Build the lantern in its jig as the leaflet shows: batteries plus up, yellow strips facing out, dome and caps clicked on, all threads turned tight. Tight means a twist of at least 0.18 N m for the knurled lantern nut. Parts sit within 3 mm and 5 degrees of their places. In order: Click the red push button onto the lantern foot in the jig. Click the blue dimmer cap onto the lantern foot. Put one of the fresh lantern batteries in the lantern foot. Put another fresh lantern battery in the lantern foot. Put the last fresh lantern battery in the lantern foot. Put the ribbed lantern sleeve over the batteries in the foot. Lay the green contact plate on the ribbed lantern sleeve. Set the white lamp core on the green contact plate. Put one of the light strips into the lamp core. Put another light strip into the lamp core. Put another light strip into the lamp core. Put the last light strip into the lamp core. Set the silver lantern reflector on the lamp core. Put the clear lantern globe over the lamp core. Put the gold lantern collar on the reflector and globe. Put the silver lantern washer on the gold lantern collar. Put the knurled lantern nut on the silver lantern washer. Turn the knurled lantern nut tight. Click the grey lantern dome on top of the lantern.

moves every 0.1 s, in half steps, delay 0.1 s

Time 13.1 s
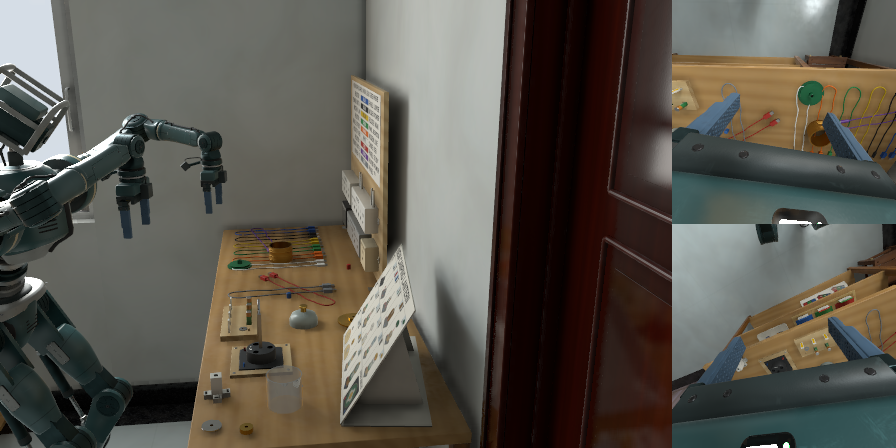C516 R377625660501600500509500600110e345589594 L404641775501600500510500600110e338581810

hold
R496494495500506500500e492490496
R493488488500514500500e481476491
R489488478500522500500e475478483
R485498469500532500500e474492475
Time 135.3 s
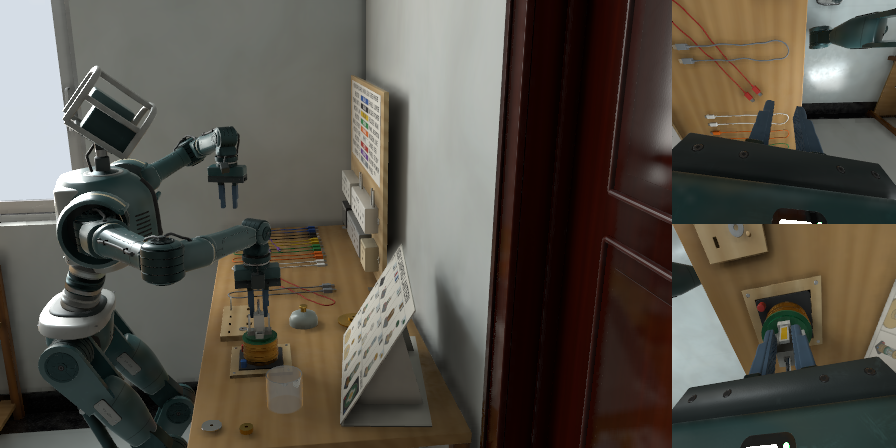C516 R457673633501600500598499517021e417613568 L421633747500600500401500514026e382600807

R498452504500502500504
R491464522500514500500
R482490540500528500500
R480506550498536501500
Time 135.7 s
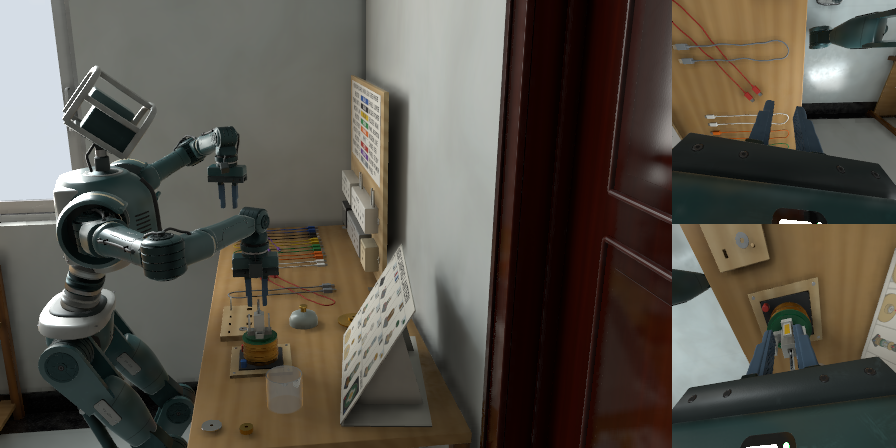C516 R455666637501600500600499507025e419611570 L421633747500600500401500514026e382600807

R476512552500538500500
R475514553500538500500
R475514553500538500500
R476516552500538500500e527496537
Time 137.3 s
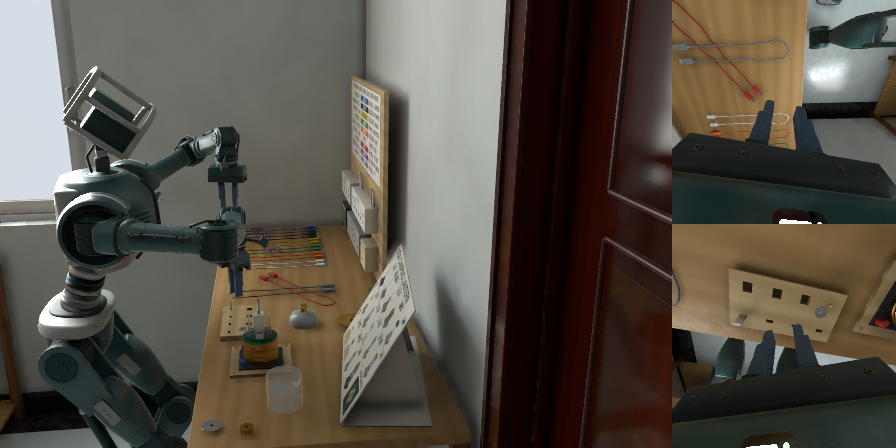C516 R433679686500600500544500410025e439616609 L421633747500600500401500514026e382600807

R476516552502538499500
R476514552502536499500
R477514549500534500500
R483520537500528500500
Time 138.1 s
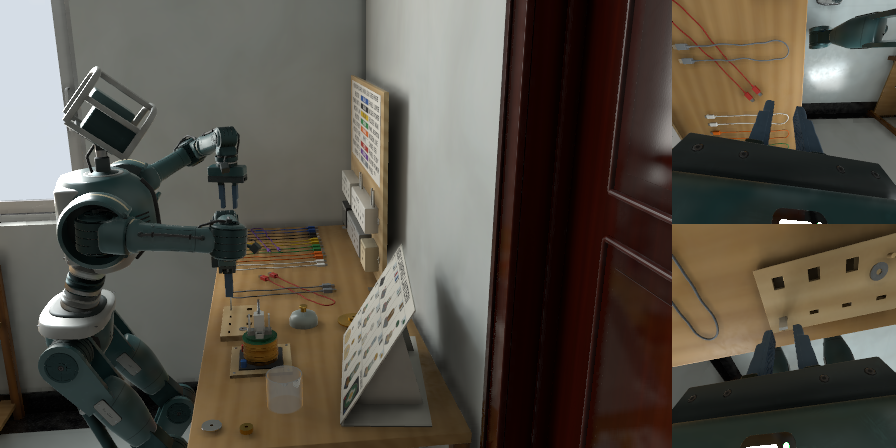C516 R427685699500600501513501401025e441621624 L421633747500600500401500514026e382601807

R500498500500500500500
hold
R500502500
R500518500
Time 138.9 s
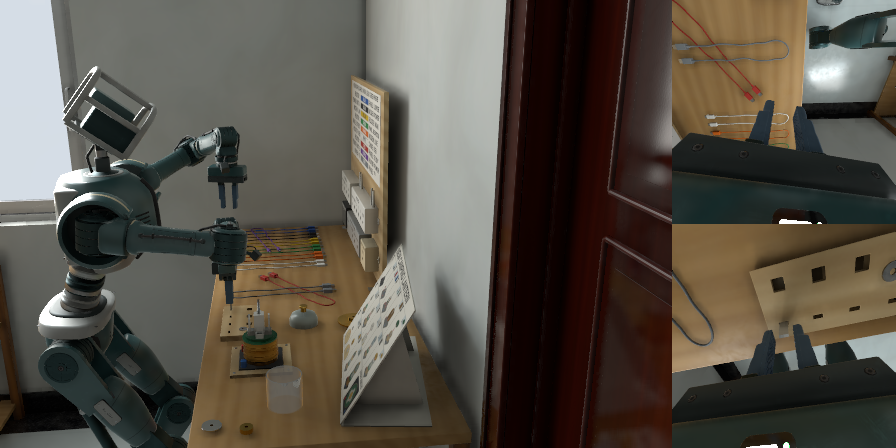C516 R427691699500600501513501401025e440624625 L421633747500600500401500514026e382601807

hold
hold
R500498500500500500482
hold
hold
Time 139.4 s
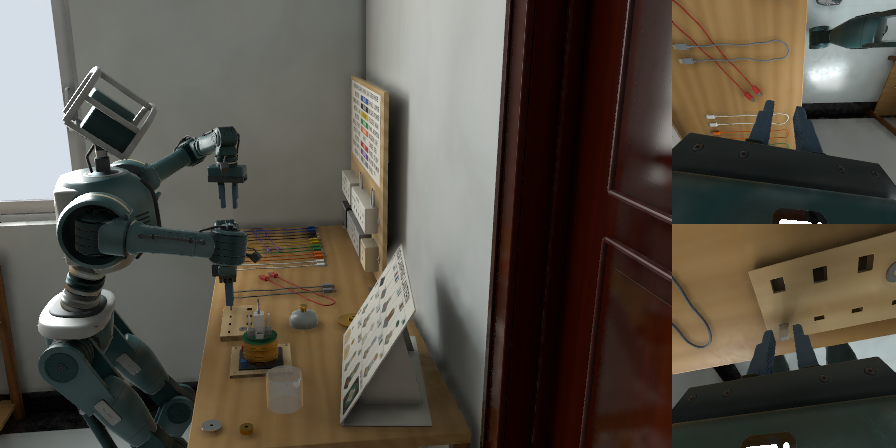C516 R427692699500600501513501401020e440625625 L421633747500600500401500514026e382601807

hold
hold
hold
R500500500500500500496
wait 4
R500482500
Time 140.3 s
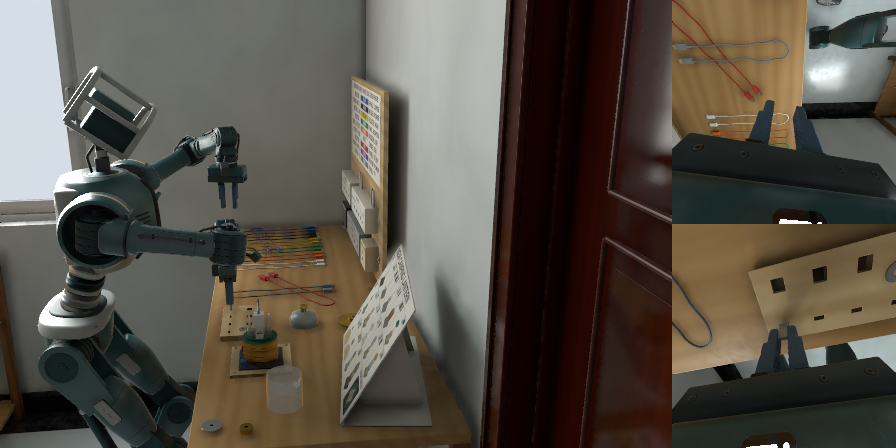C516 R427692699500600501513501401011e440625625 L421633747500600500401500514026e382601807

R501462494500498500500
R500456473500488500500
R499460448500476500500
R499464431500468500500
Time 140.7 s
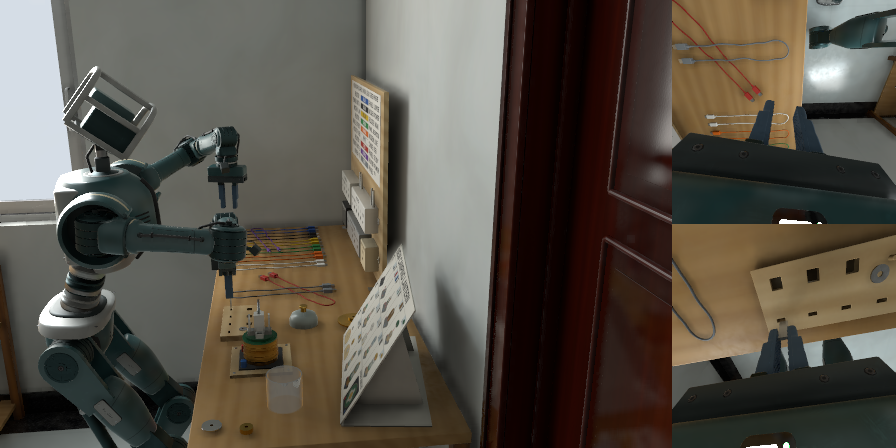C516 R427684695501600501519501402011e441620618 L421633747500600500401500514026e382601807

R499468424498466501500
R500470423498464501500e486470421
R499470421498464501500
R502468422500464500500
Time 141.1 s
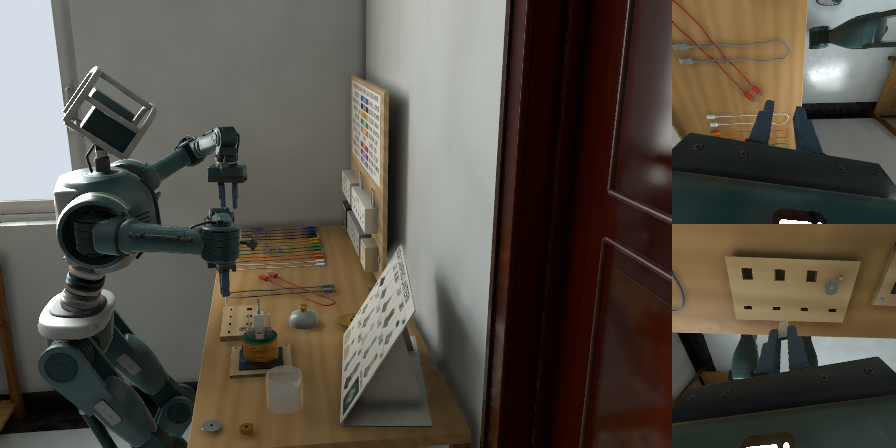C516 R427676676500600501547501412011e437614601 L421633747500600500401500514026e382600807

R503468423500464500500
R507470425498464501500
R511470427498464501500
R517468428500464500500
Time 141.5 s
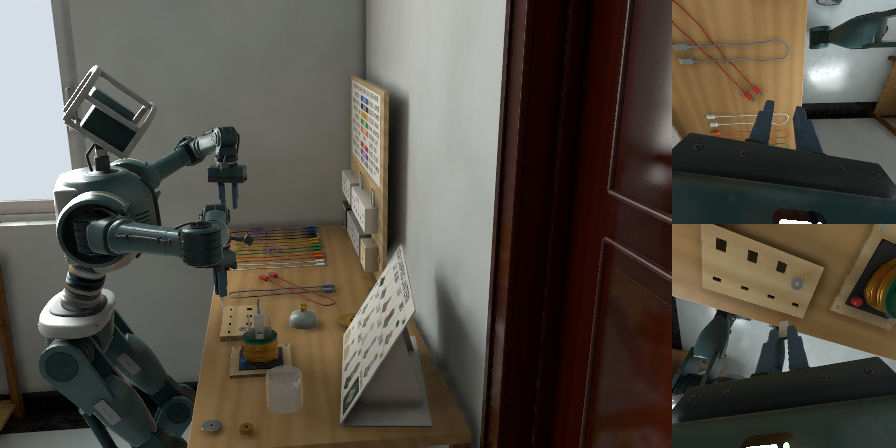C516 R428670662500600501567500426011e429611583 L421633747500600500401500514026e382600807

R521470430500462500500
R527470433497462500500
R531470435498464501500
R534470435500464500500
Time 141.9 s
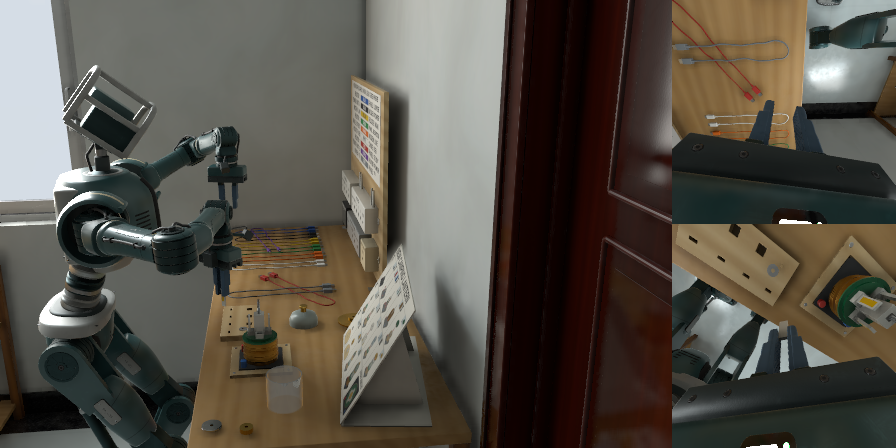C516 R434663644500600500586500450011e419609570 L421633747500600500401500514026e382600807

R538468437500464500500
R545468440500464500500e465488473
R549470442500462500500
R549470442499462498500
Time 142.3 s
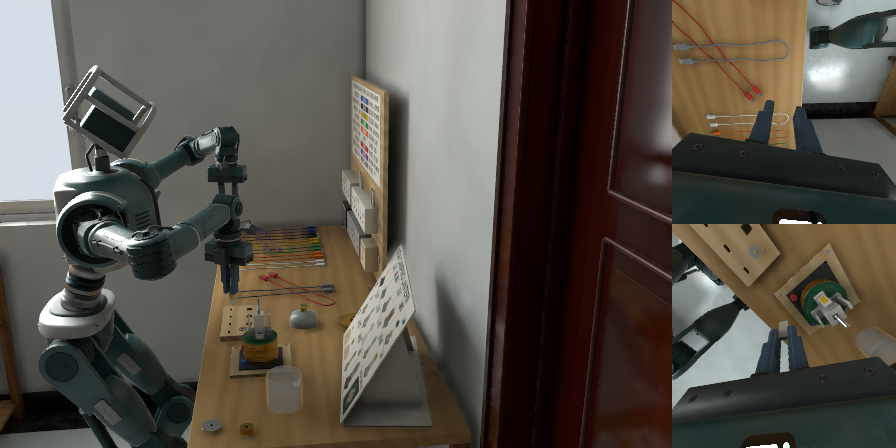C516 R444656631500600501597500475011e410608563 L421633747500600500401500514026e382600807

R550474443499464498500
R551488448499464498500
R550508456500464500500
R540546473500470500500
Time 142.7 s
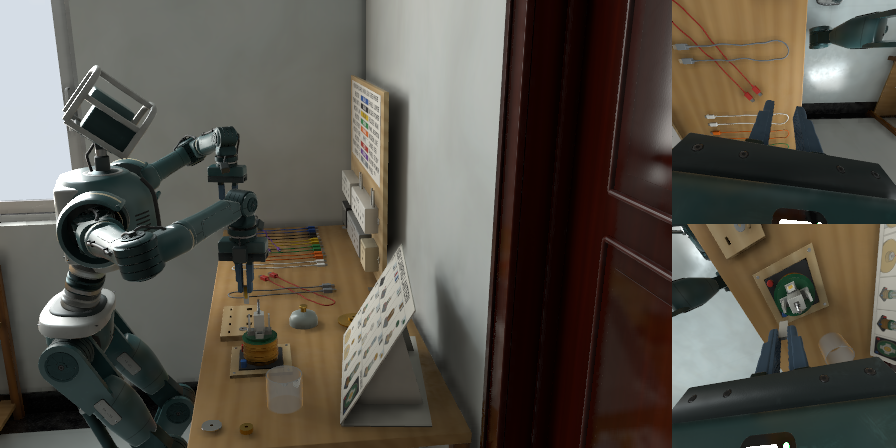C516 R455653620500600501600500502011e407609561 L421633747500600500401500514026e382600807

R527578493499478498500
R514576505499488498500
R504554509
R499528508
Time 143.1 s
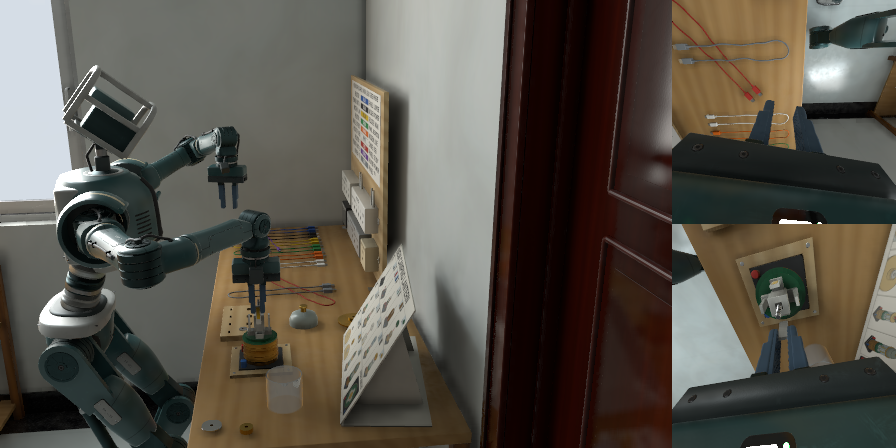C516 R459668619501600500599499513011e409613561 L421633747500600500401500514026e382600807

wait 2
R500500500
hold
R500504500
R501506502
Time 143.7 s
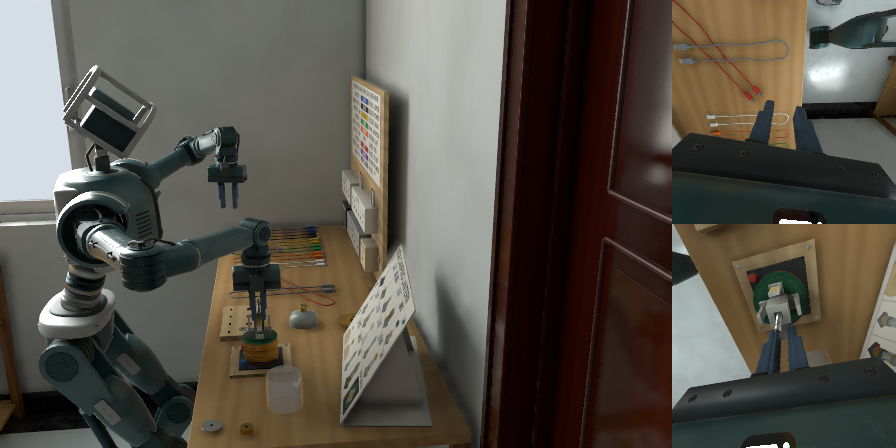C516 R458669620501600500599499513011e409614562 L421633747500600500401500514026e382600807

R501508502
R500508500
R500508500
R500508500
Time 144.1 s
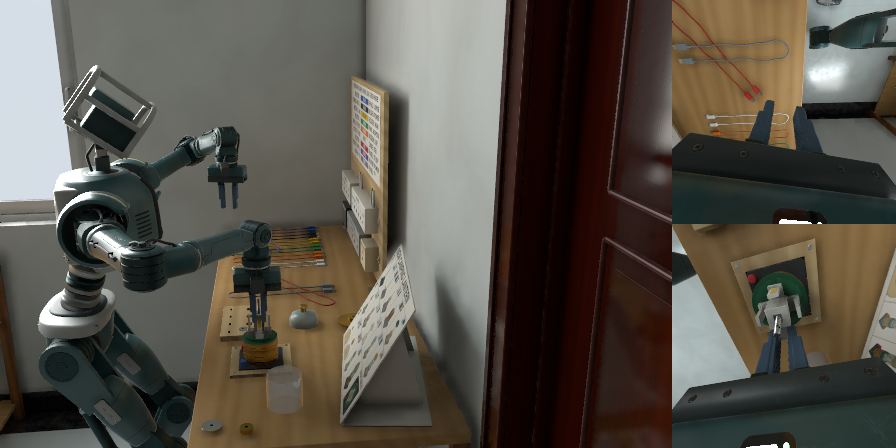C516 R458671620501600500599499513011e409614562 L421633747500600500401500514026e382600807

R500510500500494500500
R500510500500490500500
R500506500500492500500
hold
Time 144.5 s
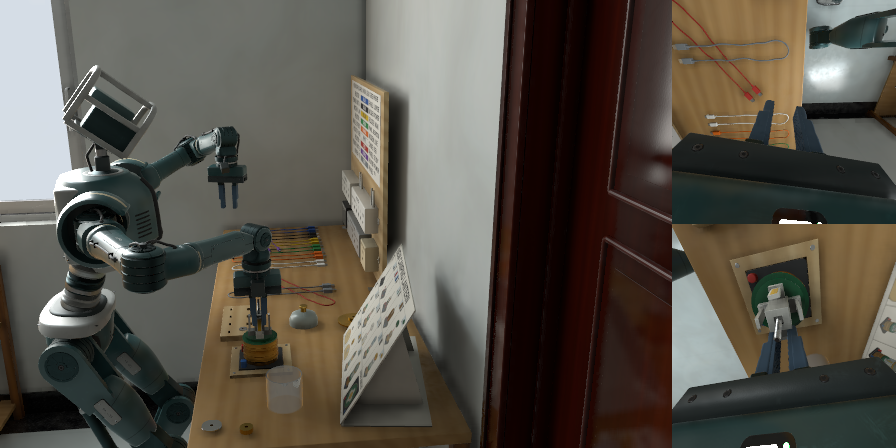C516 R458673620501600500599499517011e409615562 L421633747500600500401500514026e382600807

hold
R500500500500500500510
hold
hold
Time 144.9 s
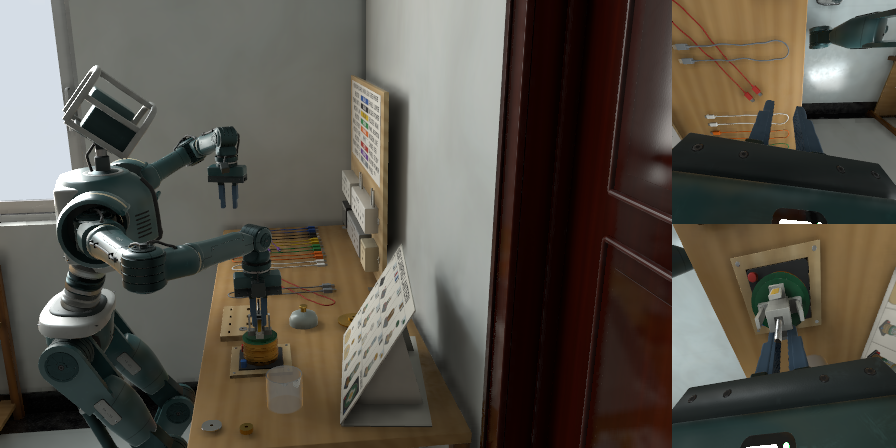C516 R458673620501600500598499518018e409615562 L421633747500600500401500514026e382600807

hold
hold
hold
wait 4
R500500500500504500500
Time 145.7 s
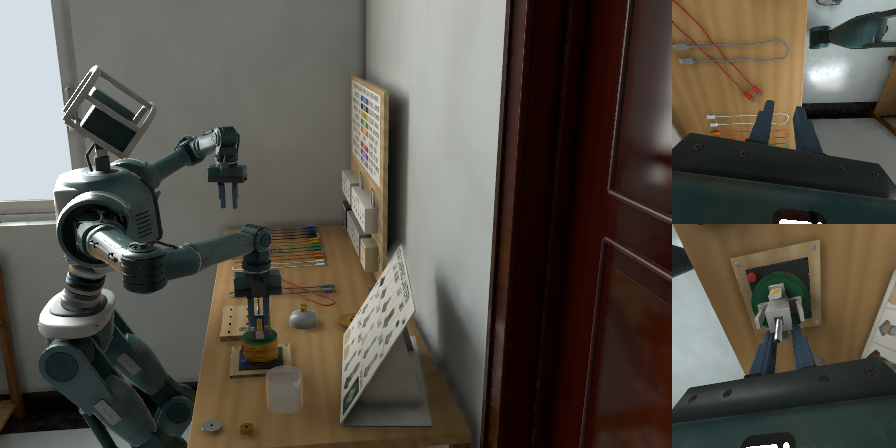C516 R458673620501600500598499518021e409615562 L421633747500600500401500514026e382600807

R500500497500506500500
R500500497500506500500
R500500497500506500500
hold
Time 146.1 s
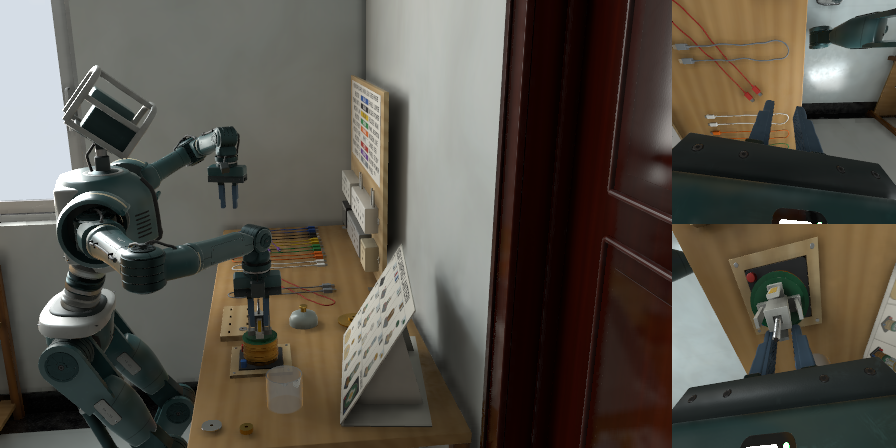C516 R459673619501600500599499514021e409615562 L421633747500600500401500514026e382600807

hold
R500500500500500500487
hold
hold
hold
